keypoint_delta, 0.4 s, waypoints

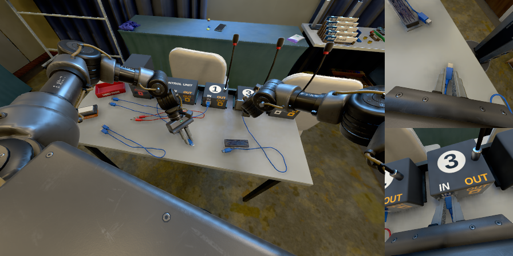R 259 554 526, 13 75 65, 98 0 -19, 15. L -16 587 352, 40 79 -46, -75 -1 -66, 15. Base. Head 24 54. Camera 606, 0 81 58, 100 0 0

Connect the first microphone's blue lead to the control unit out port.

R500500499485500503515500498 L493456499528500523502500508 B500500500
